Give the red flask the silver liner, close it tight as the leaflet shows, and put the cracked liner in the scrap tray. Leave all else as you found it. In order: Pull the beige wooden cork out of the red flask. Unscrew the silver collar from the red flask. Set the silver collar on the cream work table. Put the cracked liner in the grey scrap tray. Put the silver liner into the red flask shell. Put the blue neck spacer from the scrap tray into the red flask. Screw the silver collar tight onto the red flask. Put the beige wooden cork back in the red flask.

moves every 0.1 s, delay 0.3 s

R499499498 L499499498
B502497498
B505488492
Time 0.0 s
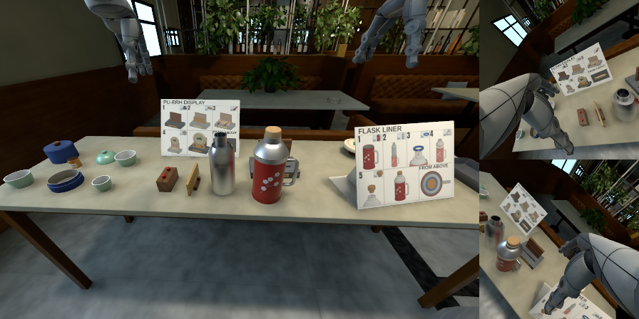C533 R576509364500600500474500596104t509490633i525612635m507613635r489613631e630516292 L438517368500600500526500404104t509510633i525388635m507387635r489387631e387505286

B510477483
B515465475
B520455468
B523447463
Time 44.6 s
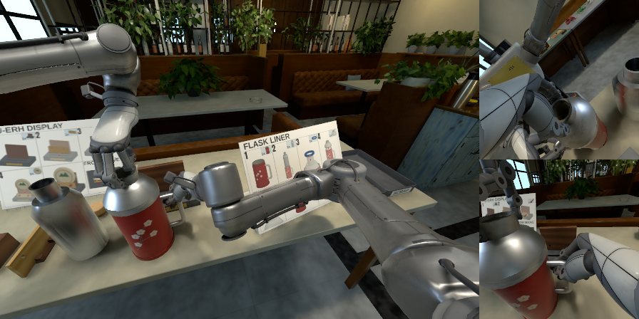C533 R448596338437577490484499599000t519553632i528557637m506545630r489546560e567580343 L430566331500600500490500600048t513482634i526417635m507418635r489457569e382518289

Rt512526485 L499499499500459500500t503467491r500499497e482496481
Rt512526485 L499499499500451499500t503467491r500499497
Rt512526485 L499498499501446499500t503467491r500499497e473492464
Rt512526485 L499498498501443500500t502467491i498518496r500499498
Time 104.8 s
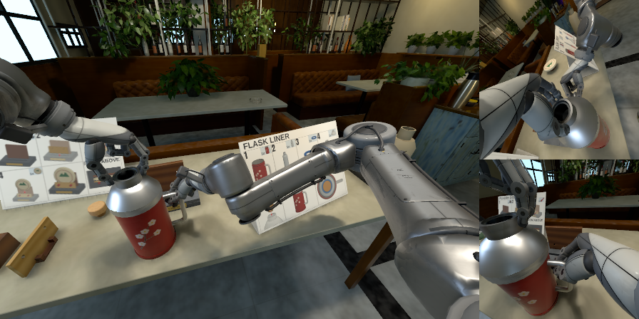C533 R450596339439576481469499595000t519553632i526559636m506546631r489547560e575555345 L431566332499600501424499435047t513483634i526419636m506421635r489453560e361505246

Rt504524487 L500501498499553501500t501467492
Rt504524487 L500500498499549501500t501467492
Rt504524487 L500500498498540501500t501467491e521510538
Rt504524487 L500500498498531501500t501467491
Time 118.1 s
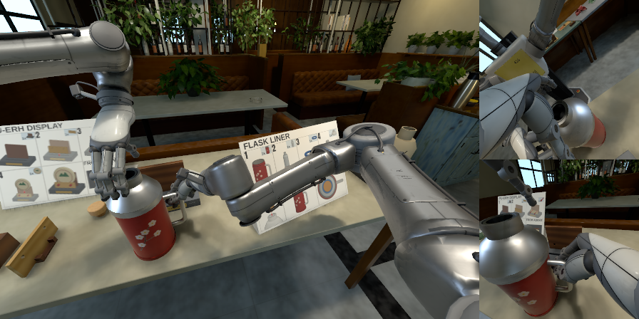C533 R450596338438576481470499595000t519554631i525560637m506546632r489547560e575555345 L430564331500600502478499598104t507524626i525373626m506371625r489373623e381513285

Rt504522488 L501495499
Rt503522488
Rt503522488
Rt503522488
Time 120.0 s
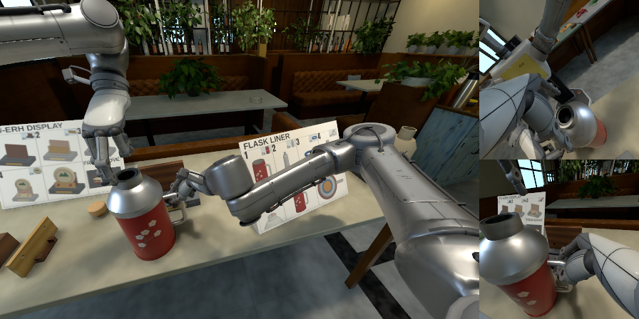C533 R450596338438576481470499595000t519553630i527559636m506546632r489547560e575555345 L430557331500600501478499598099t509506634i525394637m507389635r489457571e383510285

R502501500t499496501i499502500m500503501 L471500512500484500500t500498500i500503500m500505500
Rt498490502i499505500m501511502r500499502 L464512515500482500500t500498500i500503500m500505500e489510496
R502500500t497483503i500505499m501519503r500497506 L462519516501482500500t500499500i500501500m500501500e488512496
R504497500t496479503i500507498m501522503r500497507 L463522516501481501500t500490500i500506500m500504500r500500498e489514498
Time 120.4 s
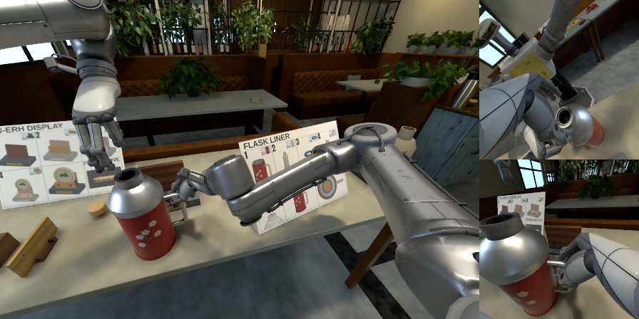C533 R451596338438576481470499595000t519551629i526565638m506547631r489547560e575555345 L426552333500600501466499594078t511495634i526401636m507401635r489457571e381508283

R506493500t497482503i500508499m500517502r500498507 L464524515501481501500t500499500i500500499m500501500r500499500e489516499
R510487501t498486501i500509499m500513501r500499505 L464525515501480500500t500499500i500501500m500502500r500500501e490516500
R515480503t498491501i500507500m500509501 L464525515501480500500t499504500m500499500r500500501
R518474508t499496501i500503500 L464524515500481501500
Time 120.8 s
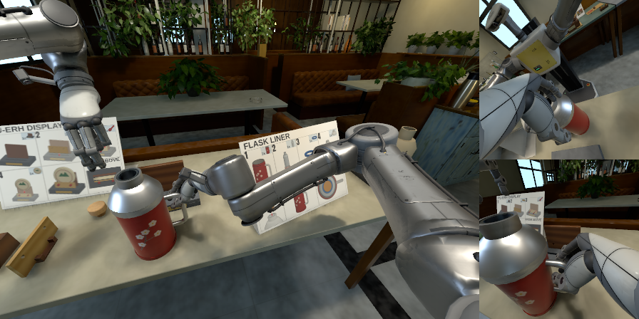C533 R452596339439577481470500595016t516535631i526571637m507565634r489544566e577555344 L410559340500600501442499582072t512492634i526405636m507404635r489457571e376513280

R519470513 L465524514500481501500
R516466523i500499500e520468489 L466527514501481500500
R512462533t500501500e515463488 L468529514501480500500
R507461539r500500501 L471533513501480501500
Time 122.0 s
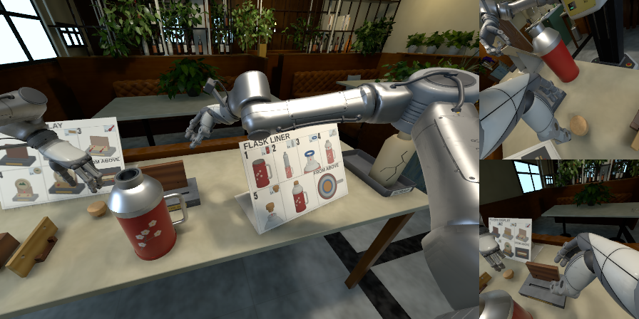C533 R462561370439576480469500595040t514522634i526578635m507579635r489543572e589525335 L373599356499600500401499512072t511493634i526406636m507405635r489456571e366534279

R501492508 L502508499501496500500
L502504499
R501498500
hold
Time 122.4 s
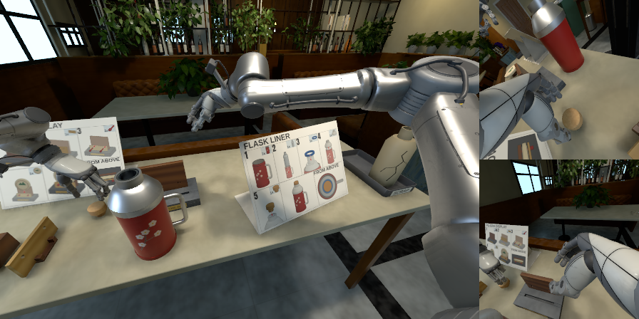C533 R462554379439577480469500595040t514522634i526578635m507579635r489543572e586521335 L372609356498600500400498497072t511493634i526406636m507405635r489456571e363538277

hold
hold
hold
R502500499
L501499500
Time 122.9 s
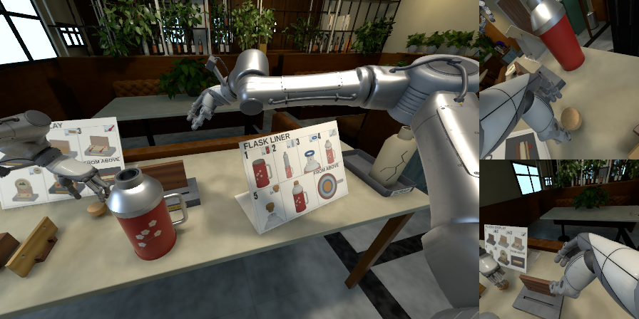C533 R462553380439577481470499595040t514522634i526578635m507579635r489543572e586521335 L373610356498600500400498496072t511493634i526406636m507405635r489456571e363538276

R502499499
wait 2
L501502499t500501500m500501500
L501506499t500498500i500503500m500505500
L501513499i500504500
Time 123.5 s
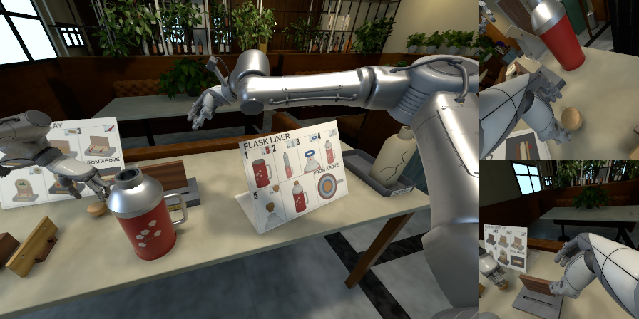C533 R462553380439577481470500595040t514522634i526578635m507579635r489543572e586521335 L372610356498600500400498496072t511493634i526406636m507405635r489456571e363538276

L501518499i500504500m500505500
L501520499t500498500i500504500e504511507
L501518499t500498500e504511507
L501512499t500498500e504508506
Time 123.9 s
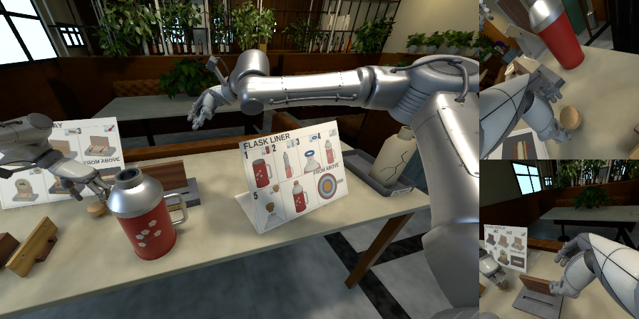C533 R462553380439577481470499595040t514522634i526578635m507579635r489543572e586521335 L372613357498600500400498496068t512492634i526408636m507409635r489456571e363540277

L501507498t501497500
L501502499
Lt500499500i500501500m500502500
Lt500494499i500504499m500505499r500500498
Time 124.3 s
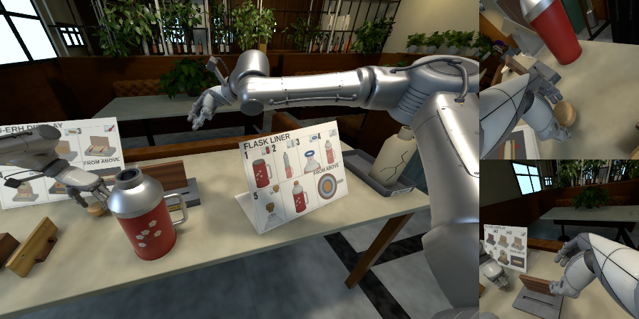C533 R462554380439577481470500595040t514522634i526578635m507579635r489543572e586521335 L372621357498600500400498496062t512490634i526412636m507411635r489456571e363544278

Lt500499500i500501500m500501500r500501500
Li500501500m500501500r500500501
Lt500498500i500503500m500503500r500500501
Lt501495500i500505500m500505500
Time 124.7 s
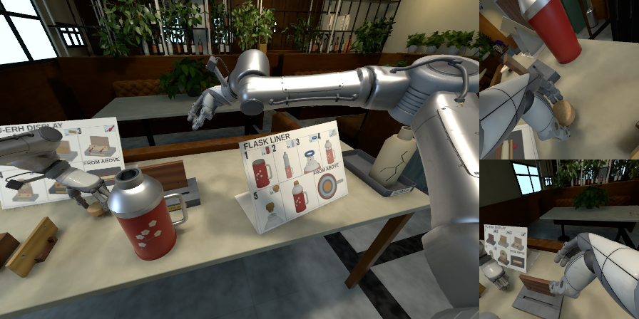C533 R462553380439577481470499595040t514522634i526578635m507579635r489543572e586521335 L372622357498600500400498496057t512487634i526413635m507414635r489456571e364544278

Li500505500m500505500
Lt501495500i500505500m500505500
Lt501496500i500505500m500505500
Lt500501500i500499500m500501500
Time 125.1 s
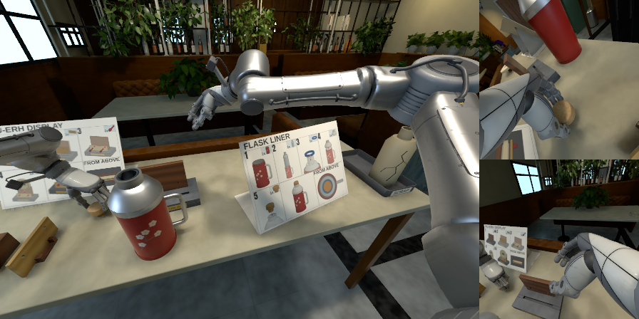C533 R462553380439577481470500595040t514522634i526578635m507579635r489543572e586521335 L372622357498600500400498496049t513483634i526418635m507418635r489457571e364544278

L501499498t501492499i500503499m500502499r500500499
Lt501483497i499507499m500506498r500500497
Lt502477495i499511498m500509497r500500497
L501498499t501479495m500509497r500500497
L501495499500499500500t502478495i499513497m500511497r500500497
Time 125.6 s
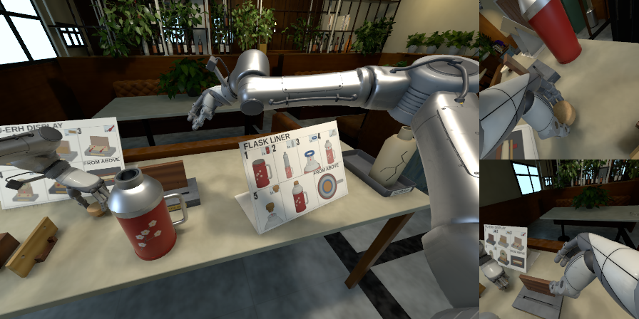C533 R462553380439577481470500595040t514522634i526578635m507579635r489543572e586521335 L372622357498600500400498496046t513482634i526420635m507421635r489457571e363544278

L501490499t501479495r500500497
L502481499500497500500t501479496i498513498r500500497
L502472498500494500500t501478496r500499497
L504461498500491500500t501478496i498512498r500499497e498477490
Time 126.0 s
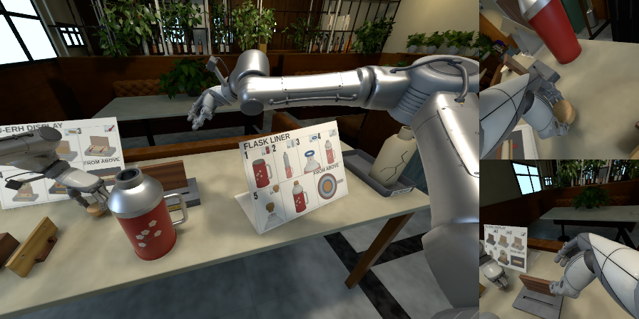C533 R462553380439577481470500595040t514522634i526578635m507579635r489543572e586521335 L372621356498600500400498495043t514479634i526420635m507421635r489457567e363544278

L506453497501490500500t502478495r500499497
L511447495501488500500t502478495r500499498
L515446492500487500500t502478495
L520447490500487499500t502478495r500498499e498469479
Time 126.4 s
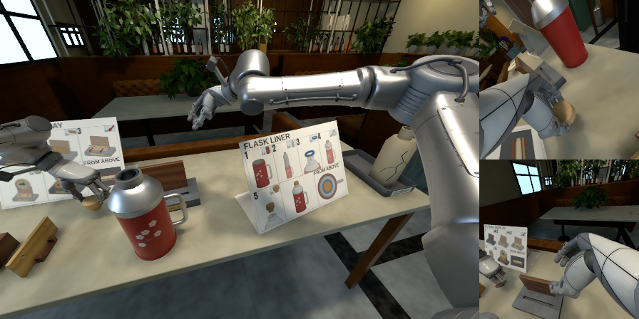C533 R462554380439577481470500595040t514522634i526578635m507579635r489543572e586521335 L373611356498600500401498488042t514480634i526421636m507422635r489456563e362537274

L525449489500487499500t502478495e500469479
L531453487500487499500t502478495e501471478
L536457484500487500500t502478495
L540461482500487500500t502478495
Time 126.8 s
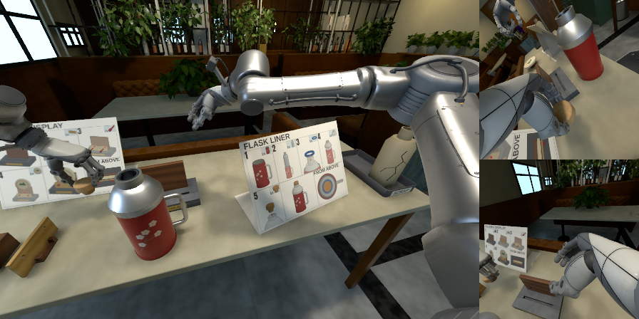C533 R462554380439577481470500595040t514522634i526578635m507579635r489543572e586521335 L379590354498600500405498470042t514480634i526421636m507422635r489454561e359524264

L542463481500488499500t502478495
L542464481500488499500t502478495
L542465481500487499500t502478495e508476484
L543465481500487499500t502478495e510474485
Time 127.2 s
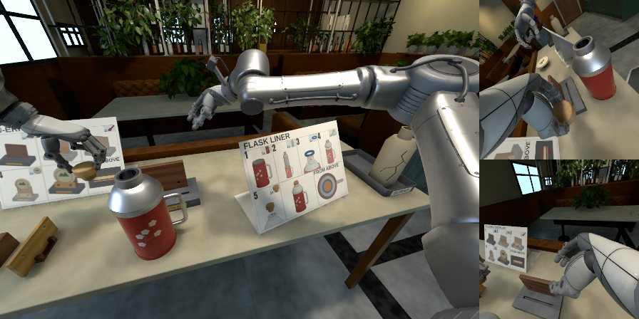C533 R462553381439577481470500595040t514522634i526578635m507579635r489543572e586521335 L393572348498600500412498452042t514480634i526421636m507422635r489453560e359512253

L543466481500487500500t502478495
L541468481500488500500t502478495
L540473482500489499500t502478495
L536482484500490499500t502478495
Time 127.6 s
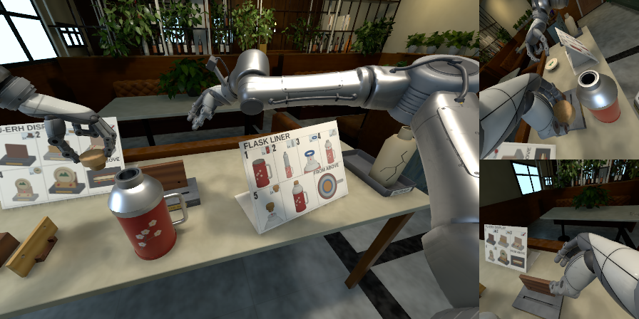C533 R462553381439577481470500595040t514522634i526578635m507579635r489543572e586521335 L410557341499600500422499437042t514480634i526421636m507422635r489453560e362502244

L532492486499491500500t502478495e512484498
L523504489499493500500t502478495e509488500
L514512493500495499500t502478495e505494501
L506512496500497499500t502478495
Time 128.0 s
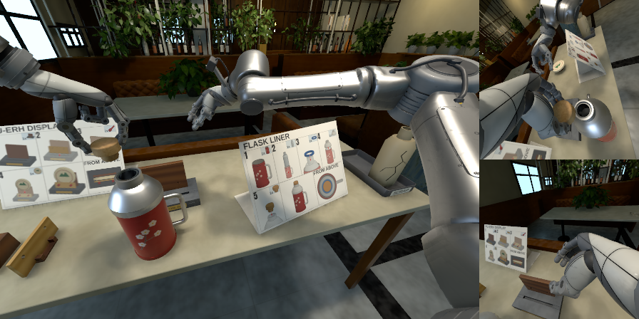C533 R462553381439577481470500595040t514522634i526578635m507579635r489543572e586521335 L426547334499600500434499425042t514480634i526421636m507422635r489453560e366494240

L502508498500498500500t502478495
L500504499t502478495
Lt502478495
Lt502478495
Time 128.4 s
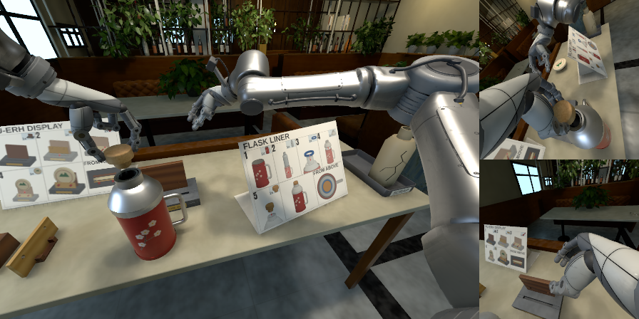C533 R462554381439577481470500595040t514522634i526578635m507579635r489543572e585521335 L433550331499600499440499420042t514480634i526421636m507422635r489453560e368490239

Lt502478495
Lt502478495
L501499499t502478495
L501501499t502478495
L501504499t502478495
L500507500t502478495
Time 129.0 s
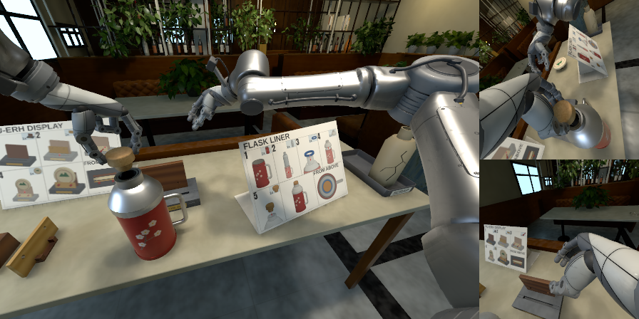C533 R462553381439577481470500595040t514522634i526578635m507579635r489543572e586521335 L432551331499600499441498419042t514480634i526421636m507422635r489453560e369491239

L500509500t502478495
L500511499t502478495
L500512499t502478495
L500511499t502478495
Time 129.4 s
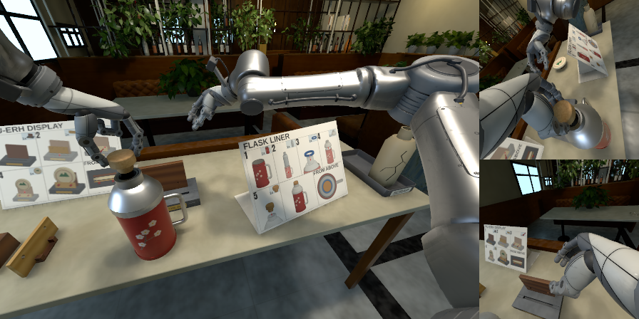C533 R462553381439577481470499595040t514522634i526578635m507579635r489543572e586521335 L433553332499600499441498419042t514480634i526421636m507422635r489453560e368491240

L501510499t502478495
L501508499t502478495
L501506499t502478495
L500504499t502478495
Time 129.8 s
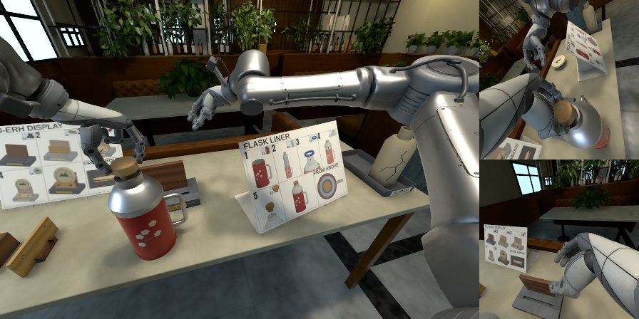C533 R462553381439577481470500595040t514522634i526578635m507579635r489543572e586521335 L432558332499600499441498419042t514480634i526421636m507422635r489453560e368492241

L500504499t502478495
Lt502478495
Lt502478495m499509498
L501502499t502478495
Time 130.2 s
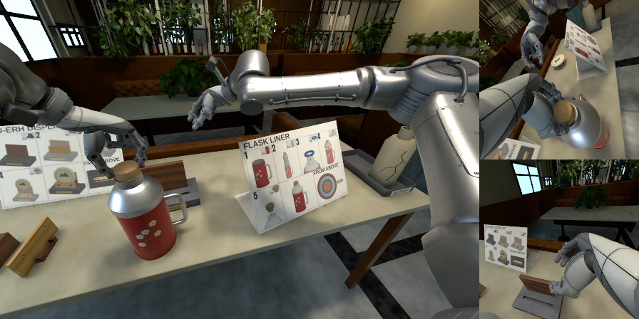C533 R462553381439577481470500595040t514522634i526578635m507579635r489543572e586521335 L432561332499600499441498420042t514480634i526421636m507422635r489453560e367493242

Lt502478495
L500501499500500500500t502477495
Lt501488498i499506499m500505499
Lt500501500i500501500m501500500
L501500499i500499500m500499500
hold
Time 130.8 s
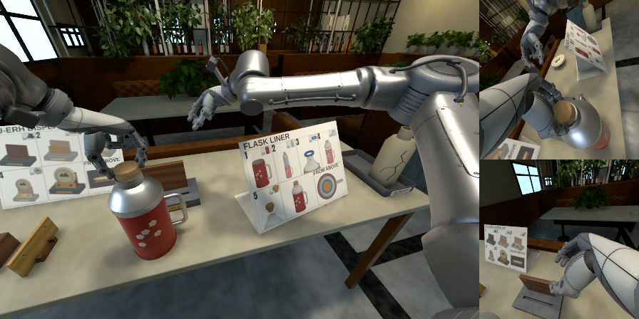C533 R462554381439577481470499595040t514522634i526578635m507579635r489543572e586521335 L432561332499600499441499420042t514480634i526421636m506422635r489453560e367493242

L500499498t500499500i500499500m500499500
L500498498t500501500i500499500m500499500
L501496499t499504500i500495500m500494500
L501493499t499508500i500491500m500491500r500502505
L501487499t499509500i499489500m500489500r500503507e503495499
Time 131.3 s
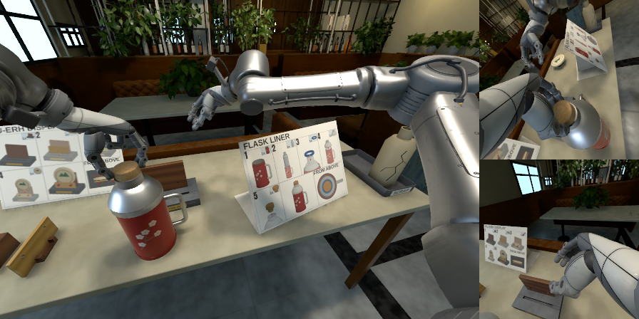C533 R462554381439577481470500595040t514522634i526578635m507579635r489543572e586521335 L432561332499600499441499419046t513482634i526419636m506421635r489453560e367493242

L500480498t499509500i499490500m500489500r500503507e504494497
L497473496t499508500i500491500m500490500r500501505
L492468492t499505500r500500504
L483468485
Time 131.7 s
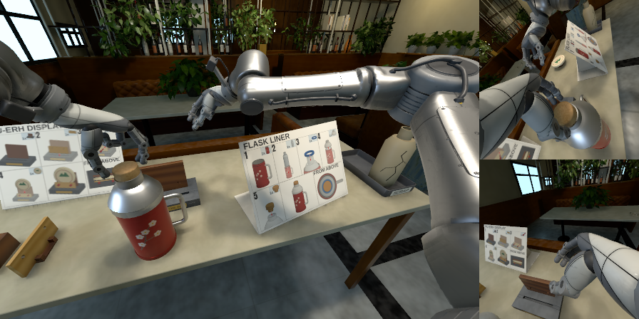C533 R462554381439577481470500595040t514522634i526578635m507579635r489543572e586521335 L432559332499600499441499419063t512489634i526410636m506411635r489455565e368492241

L473471477
L468477473e486512469
L467482472e487514470
L470486475e488515474
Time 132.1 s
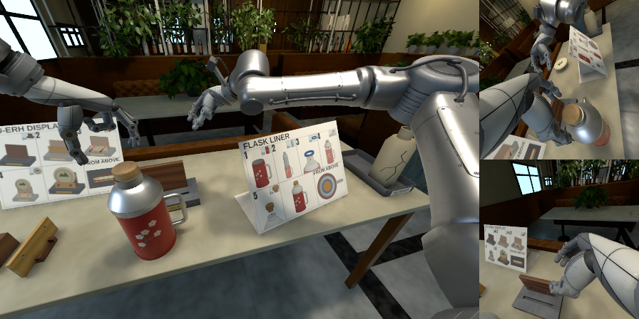C533 R462553381438576481470500595040t514522634i526578635m507579635r489543572e585521335 L429547329499600500441499419079t511497634i526402636m506402635r489456571e366492235

L474489478e490514479
L479491482
L483493485
L488495489
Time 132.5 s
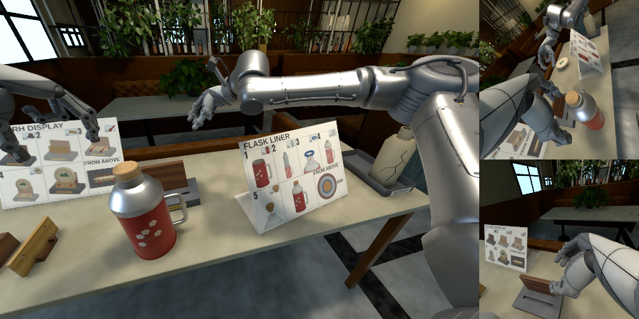C533 R462553381439577481470499595040t514522634i526578635m507579635r489543572e586521336 L416539318499600500441500419080t511497634i526401636m506402635r489456571e360499222

L493496493
L497497496
hold
hold
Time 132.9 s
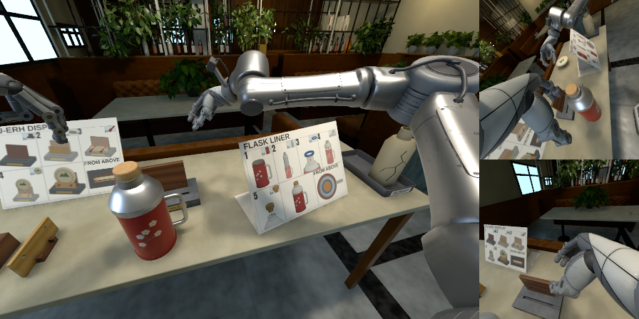C533 R462554381439577481470500595040t514522634i526578635m507579635r489543572e586521336 L408537312499600500441499419080t511497634i526401636m506402635r489456571e357504215

hold
hold
hold
hold
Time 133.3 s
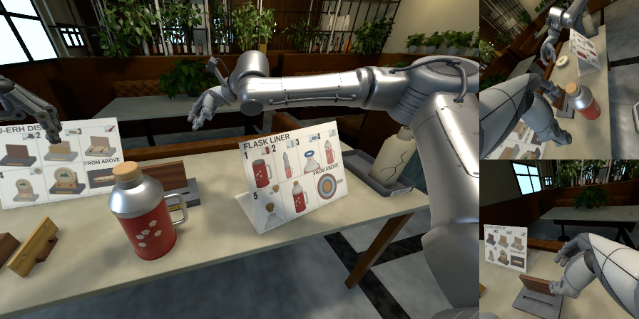C533 R462554381439577481470500595040t514522634i526578635m507579635r489543572e586521336 L407536311499600499441499420080t511497634i526401636m506402635r489456571e357504214

hold
hold
hold
hold
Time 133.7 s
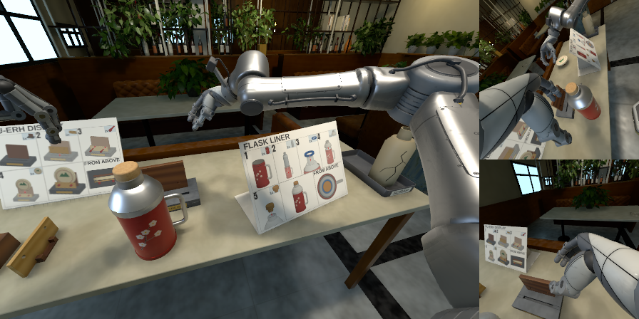C533 R462554381439577481470500595040t514522634i526578635m507579635r489543572e586521336 L407536311499600499441499420080t511497634i526401636m506402635r489456571e357504214

hold
hold
hold
hold
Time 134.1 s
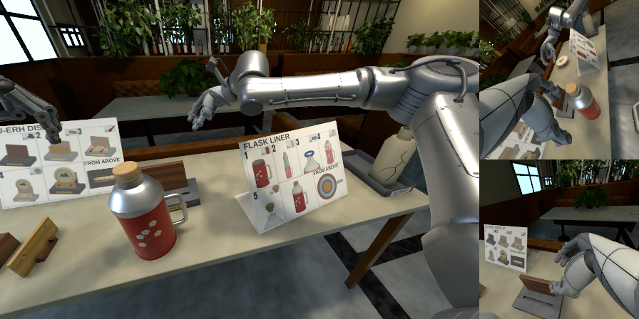C533 R462554381439577481470500595040t514522634i526578635m507579635r489543572e586521336 L407536311499600499441499420080t511497634i526401636m506402635r489456571e357504214

done
